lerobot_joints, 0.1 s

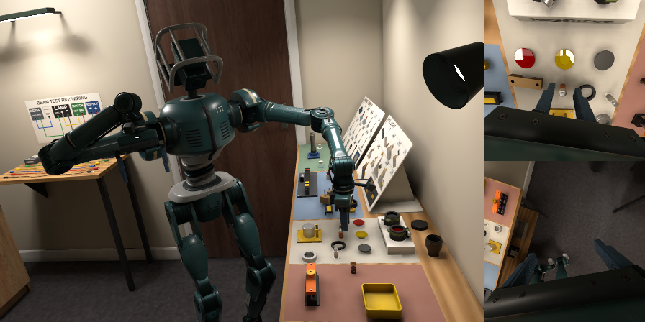R joints 101 74 -64 127 -80 109 -118, 355 -308 362, 28 -4 -96, -14 -99 0, 110. L joints 80 37 -98 69 -93 74 -108, 558 256 56, 0 0 -100, 63 -78 0, 36. Torso joints 439. Base. Camera 1394 -517 723, -84 42 -34, 49 86 -14
{"right_j1.pos": 101.1, "right_j2.pos": 73.8, "right_j3.pos": -64.3, "right_j4.pos": 127.3, "right_j5.pos": -79.7, "right_j6.pos": 109.2, "right_j7.pos": -117.9, "right_grip.pos": 100, "left_j1.pos": 80.1, "left_j2.pos": 36.7, "left_j3.pos": -97.9, "left_j4.pos": 69.2, "left_j5.pos": -92.6, "left_j6.pos": 74.3, "left_j7.pos": -107.7, "left_grip.pos": 33, "t1.pos": 439.0, "forward.pos": 0.0, "left.pos": 0.0, "turn_left.pos": 0.0}

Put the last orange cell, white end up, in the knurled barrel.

{"right_j1.pos": 101.1, "right_j2.pos": 73.8, "right_j3.pos": -64.3, "right_j4.pos": 127.3, "right_j5.pos": -79.7, "right_j6.pos": 109.2, "right_j7.pos": -117.9, "right_grip.pos": 100, "left_j1.pos": 79.0, "left_j2.pos": 37.0, "left_j3.pos": -98.5, "left_j4.pos": 71.9, "left_j5.pos": -93.9, "left_j6.pos": 73.1, "left_j7.pos": -105.1, "left_grip.pos": 33, "t1.pos": 439.0, "forward.pos": 0.0, "left.pos": 0.0, "turn_left.pos": 0.0}
